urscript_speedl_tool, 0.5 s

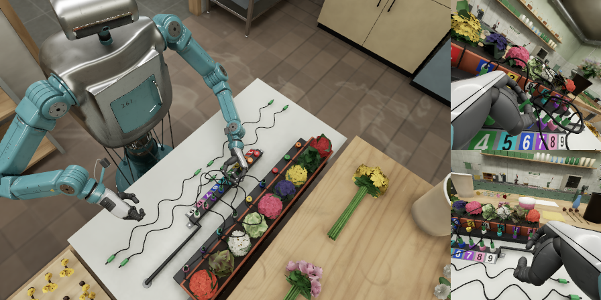R -227 916 304, 51 82 27, 56 -7 -83, 11, tips 18 29 106, 17 66 107, 6 44 74. L 64 1014 444, -59 23 -78, -80 1 60, 1, tips 18 -35 106, 18 -57 108, 6 -45 63. Base. Camera 1945, 5 87 50, 100 -5 0

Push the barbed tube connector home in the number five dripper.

speedl(in_tool([0.000, 0.000, 0.000, 0.00, 0.00, 0.00]), a=5) # right
rq_move(225) # right
set_thumb([0.000, 0.000, 0.000]) # right
set_index([0.000, 0.000, 0.000]) # right
set_middle([0.000, 0.000, 0.000]) # right
speedl(in_tool([-0.009, 0.000, 0.006, 0.01, 0.00, 0.04]), a=5) # left
rq_move(255) # left
set_thumb([0.000, 0.000, 0.000]) # left
set_index([0.000, 0.000, 0.000]) # left
set_middle([0.000, 0.000, 0.000]) # left
set_base([0.000, 0.000, 0.000])
